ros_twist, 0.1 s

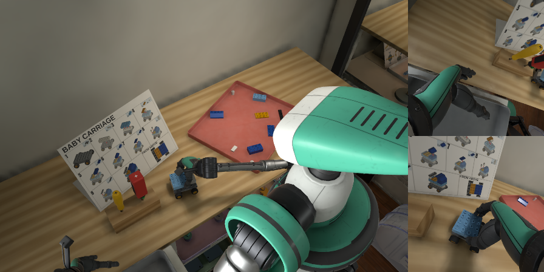R 472 65 70, 13 25 -96, 90 -43 1, 57, tips 16 12 125, 23 84 125, 6 84 125, -10 42 56, -22 41 51. L 381 479 151, -20 -74 -64, -77 -29 57, 96, tips 15 12 123, 21 -106 124, 4 -106 125, -13 -107 122, -28 -104 102. Base. Camera -112 535 1225, 45 -45 -77, -71 -70 0

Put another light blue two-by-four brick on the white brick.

right_twist: {linear: {x: 0.000, y: 0.000, z: -0.017}, angular: {x: 0.00, y: 0.00, z: 0.00}}
right_gripper: {position: 0.042}
right_thumb: {thumb_x: 0.000, thumb_y: 0.000, thumb_z: 0.000}
right_index: {index_x: 0.000, index_y: 0.000, index_z: 0.000}
right_middle: {middle_x: 0.000, middle_y: 0.000, middle_z: 0.000}
right_ring: {ring_x: -0.009, ring_y: 0.008, ring_z: 0.002}
right_little: {little_x: 0.000, little_y: 0.000, little_z: 0.000}
left_twist: {linear: {x: 0.000, y: 0.000, z: 0.000}, angular: {x: 0.00, y: 0.00, z: 0.00}}
left_gripper: {position: 0.096}
left_thumb: {thumb_x: 0.000, thumb_y: 0.000, thumb_z: 0.000}
left_index: {index_x: 0.000, index_y: 0.000, index_z: 0.000}
left_middle: {middle_x: 0.000, middle_y: 0.000, middle_z: 0.000}
left_ring: {ring_x: 0.000, ring_y: 0.000, ring_z: 0.000}
left_little: {little_x: 0.000, little_y: 0.000, little_z: 0.000}
cmd_vel: {linear: {x: 0.000, y: 0.000}, angular: {z: 0.00}}
